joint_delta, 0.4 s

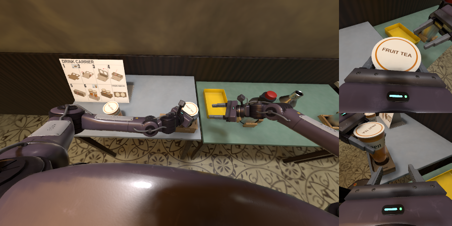R joints 54 65 -80 89 -30 35 -138, 522 -191 154, 22 84 -50, 97 -25 0, 70. L joints 52 36 -96 112 12 -45 -116, 495 -57 164, 71 -49 -50, -57 -82 0, 85. Torso joints 832. Base. Camera 125 8 709, 53 7 -84, 13 -99 0

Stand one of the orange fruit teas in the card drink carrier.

R499501500501501500500500 L468468454418579556465496 B500500500
